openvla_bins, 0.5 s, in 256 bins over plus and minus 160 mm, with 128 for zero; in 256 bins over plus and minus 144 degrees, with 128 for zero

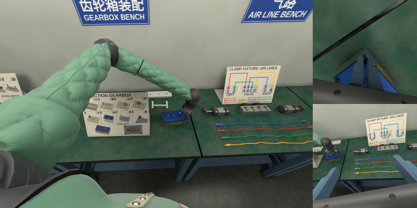R 655 71 235, -17 -29 94, 98 -15 12, 110. L 213 93 873, 0 68 74, -68 54 -49, 8. Base. Head 16 47. Camera 1596, -1 -68 -74

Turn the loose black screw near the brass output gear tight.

128 128 128 128 128 128 255 128 128 128 128 163 166 0 128 128 128 128 128
